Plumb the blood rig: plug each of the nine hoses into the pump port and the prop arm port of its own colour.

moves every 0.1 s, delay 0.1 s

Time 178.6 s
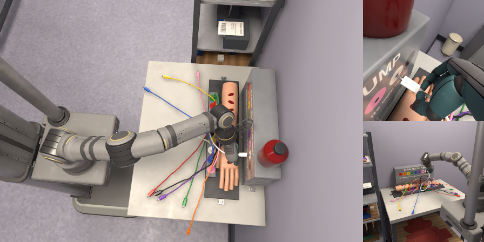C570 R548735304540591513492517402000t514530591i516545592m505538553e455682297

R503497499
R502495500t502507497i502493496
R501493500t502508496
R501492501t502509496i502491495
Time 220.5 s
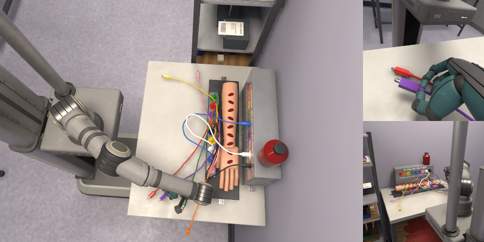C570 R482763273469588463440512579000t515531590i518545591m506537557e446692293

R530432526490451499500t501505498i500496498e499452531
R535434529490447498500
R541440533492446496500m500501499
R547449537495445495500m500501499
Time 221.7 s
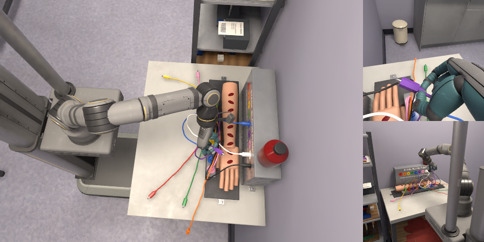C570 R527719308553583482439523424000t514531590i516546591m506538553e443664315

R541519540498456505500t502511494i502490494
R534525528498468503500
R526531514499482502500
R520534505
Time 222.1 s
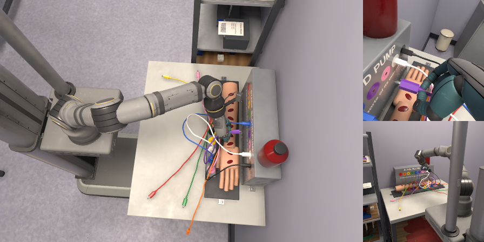C570 R541724323549587508486518403000t513531590i516545591m506538553e448668317

R514529500
R507519499t502507497i501493497
R503508499t502504498i501496498e503507497
hold
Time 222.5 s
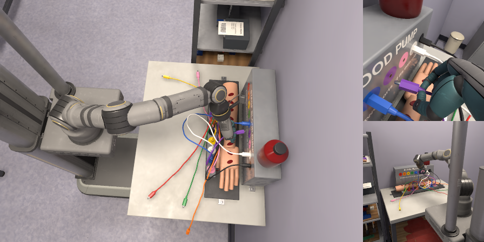C570 R547734324548587511492517402000t513531590i516545591m506538553e452674318

Rt502505498
hold
hold
R501499497500499500500
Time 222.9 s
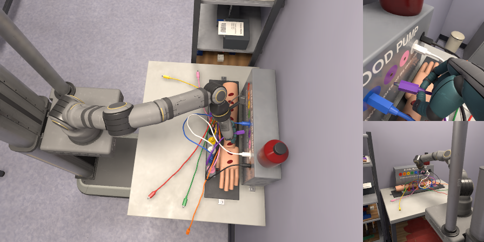C570 R547734324548587511492517402000t513531590i516546591m506538553e453675317

R502499494
R504499492
R504499492
R505499494
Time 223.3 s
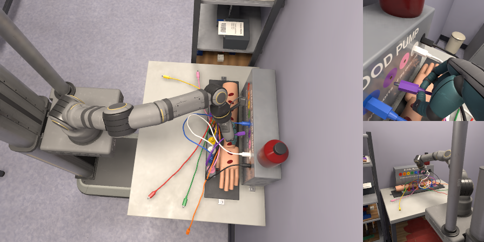C570 R548734323548587512493517402000t513531590i516546591m506538553e453676316

R505499496
R505500498
R505499499
R504500500
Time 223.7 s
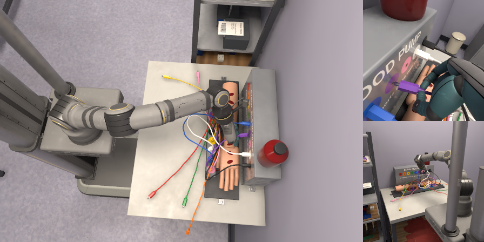C570 R550734321548587512493517402000t513531590i516546591m506538553e453677317

R503499500
R503499502t502507497i501494497
R502498505i501493496
R502498507t503509496i501492496
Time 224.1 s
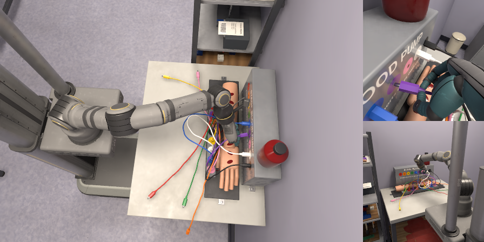C570 R550734322548587512493517402000t513531590i516546591m506538553e454678317

R502498508t503509495i501491495
Rt503510495i502490495
R502499504t503511494i501490494
hold
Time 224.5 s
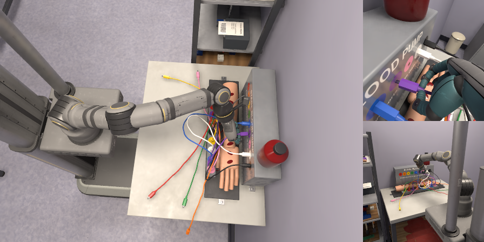C570 R550733323548587512492517402000t514532590i517546591m506538553e454678318

hold
hold
R505500502t502513493i501487492
R508500502t504520486i503481485m500500501
R511500503t505524482i504478481
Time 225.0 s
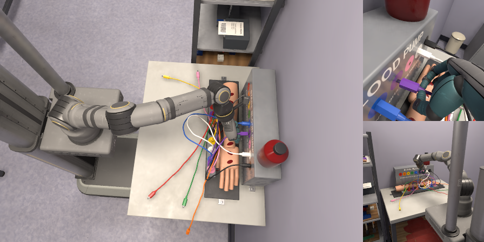C570 R550733324548587511492517402000t514532590i517546591m506538553e454678318

R513500504m499500500
R513500504m500500499
R514500504
R514501504i505478483
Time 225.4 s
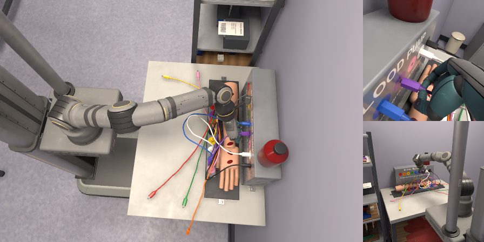C570 R551733324548587511492517402000t513533589i516546590m505538553e456679320

hold
R508499501
R505499500
R503499499
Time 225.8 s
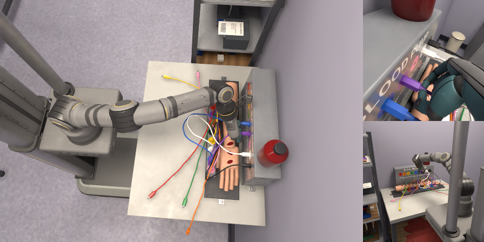C570 R552734324548587511492517402000t513533589i516546590m506538553e457681321

R500499499
hold
hold
hold
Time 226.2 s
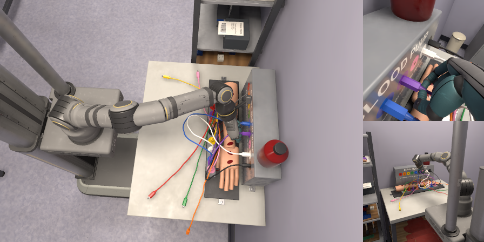C570 R552734324548587511492517402000t514533589i516546591m506538553e456679320

R501499499500500500500
hold
hold
R500500500
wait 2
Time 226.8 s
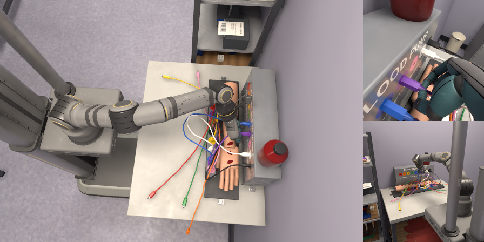C570 R552734324548587511492517402000t514533589i516546590m506538553e456679320

hold
Rt505521485i505479484
Rt503513491i503487491m500499503
Rt501500499i500499499m500498506
Rt501494501i499506501m500499506
Rt501493502i499507501
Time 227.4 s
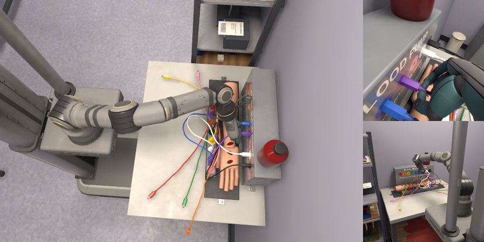C570 R552734324548587511492517402000t514532589i516547591m506536557e456679320

Rt500494502i499506501m500500502
Rt500497501m500500502
Ri500500499m500500503
R498496498t500501500i500499500
R494487497
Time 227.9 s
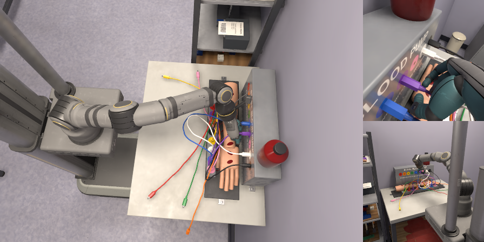C570 R552734324548587511492517402006t515526591i515554592m506536560e456679320

R487477494500502500500m500501501
R480471488500506500500
R471471479500514500500
R460474467500525500500
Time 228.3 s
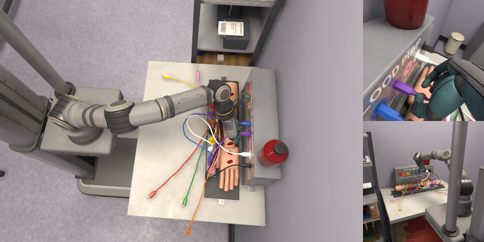C570 R549728323549587510491517402005t515527591i515553592m506537562e453675318

R450479457499537501500
R443488450499547501500
R441496447499553502500
R440502446499556502500
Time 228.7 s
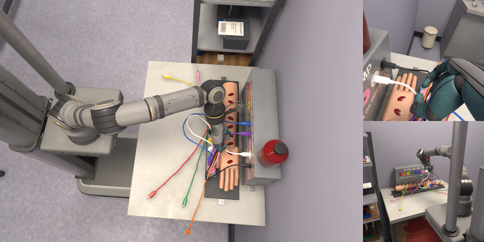C570 R534721310549587493457517411005t515527591i515553592m506537562e446667315

R440504445499558502500
R440505445499558503500
R440505445499559503500
R441505445500558503500
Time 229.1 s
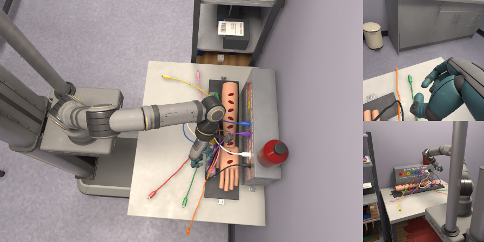C570 R514722292534587465412516454005t515527591i515553592m506537562e444666311

R444505448500555502500
R450504454500548502500
R462503464500537502500
R477501479500523502500
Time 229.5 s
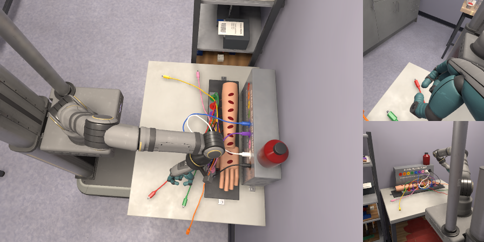C570 R494723274505588452402513515005t515527591i515553592m506537562e442669304

hold
R497500498
hold
hold
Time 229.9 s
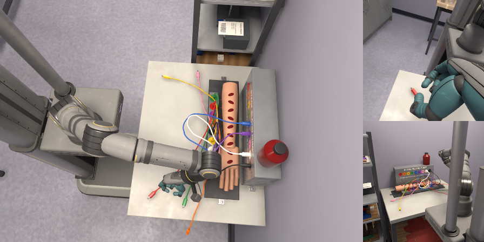C570 R488724269494588452407512534005t515527591i515553592m506537562e441671301

B500503500
B500513499
B499530498
B498545498
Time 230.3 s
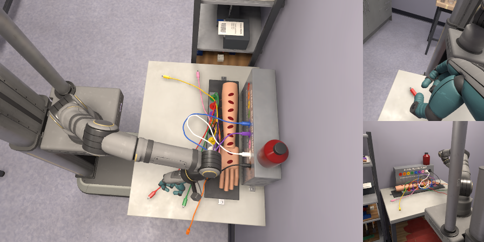C570 R488724271494588453407512534005t515527591i515553592m506537562e441671303

B497552497
B498550497
B498540498
B499523499
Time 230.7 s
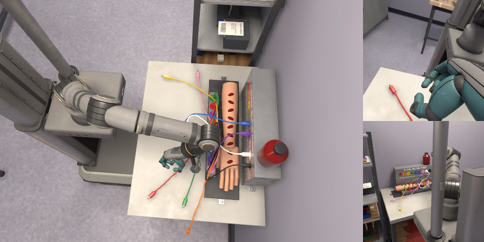C570 R488723291493588452407512535005t515527591i515553592m506537562e441671321

hold
hold
hold
hold
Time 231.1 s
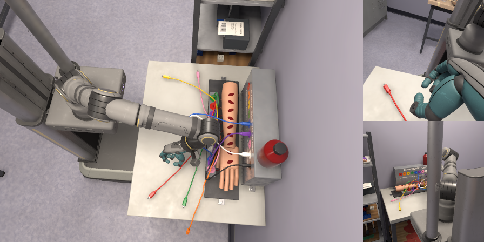C570 R488724293493588453407512535005t515527591i515553592m506537562e441671327

hold
hold
R499502499500501500500
R494515495500505500500
R488531489500510500500
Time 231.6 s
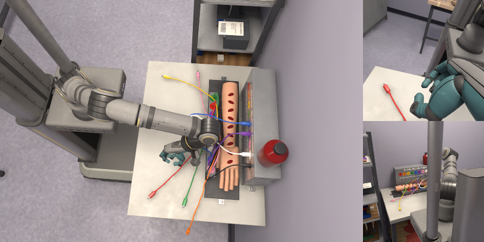C570 R488724294493588452407512535005t515527591i515553592m506537562e441671326

R481550482500516501500
R476563477501520501500
R472571474501523501500
R471572474501524500500
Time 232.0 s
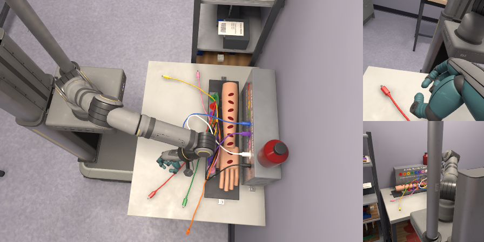C570 R483737289486588454413511548005t515527591i515553592m506537562e441676322

R474565477500521500500
R478554481500518500500
R486534488500511500500
R493517494
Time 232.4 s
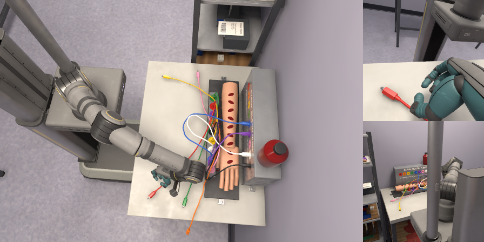C570 R474759281474588460428510569005t515527591i515553592m506537562e441688314

hold
hold
hold
R499507493
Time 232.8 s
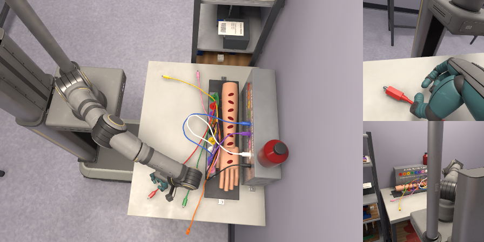C570 R472764280472588461431510572005t515527591i515553592m506537562e441691313

R498514487
R496518485
R496517488
R496514492
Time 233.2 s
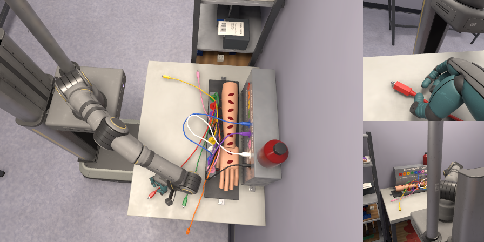C570 R471768276472588461431510572005t515527591i515553592m506537562e441695312

R497512494
R498508496
hold
hold
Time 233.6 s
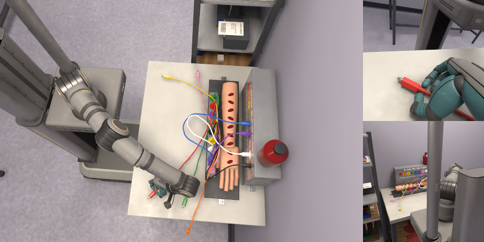C570 R470771274472588461431510572005t515527591i515552591m506537562e441698312

hold
Rt500504500i500496501
hold
Ri500496501
Rt500503500i501496501
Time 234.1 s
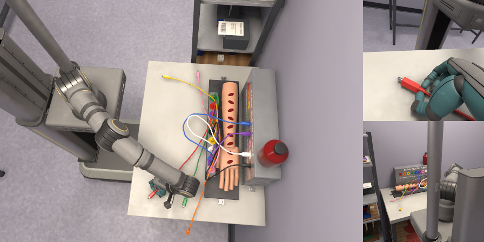C570 R470772274472588461431510572000t515530591i515548591m506537562e441698312

Rt500500499i500499500
Rt501505497i501496498m500500498
Rt501510494i501491495m500500497
Rt501511494i502490495
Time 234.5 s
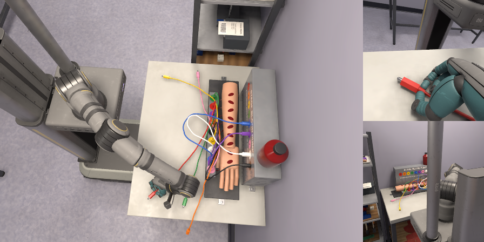C570 R470772274472588461431510572000t515530591i516546590m506537561e441698312

R502493502499499500500m500500497
R504479506499497500500
R509466516499491500500t501509495i501493496m500500497
R516459528499484500500t501506497i501496498
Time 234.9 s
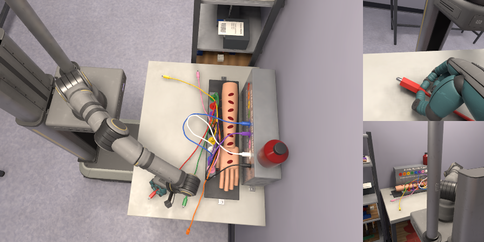C570 R470769275473588460430511571000t515531590i516545591m506537558e441696312

R523460543498476500500t501505498i501497499m500500497
R529463556498470501500
R532466566497465501500m500500498
R532468571497463501500t501506497i501495498m500500498
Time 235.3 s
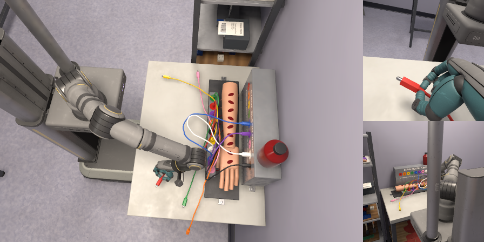C570 R478756289485587452414512549000t515531591i516546591m506537555e441682317

R529469574498464501500t501508496i501494497m500501498
R525470575498467501500t501509496i501493496
R521470576499469502500t501510495i501492495e504479531
R517470577499471502500t501510494i500491494
